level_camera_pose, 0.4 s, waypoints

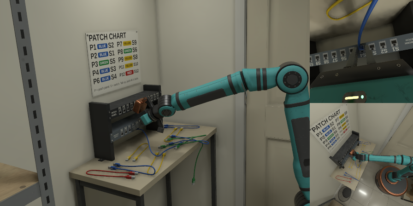R -123 480 1529, -70 56 43, -52 0 -85, 23. Camera 599, -1 23 97, 100 6 0
R469620632430556543448500415023

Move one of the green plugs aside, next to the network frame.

R498602626437567539448501415023
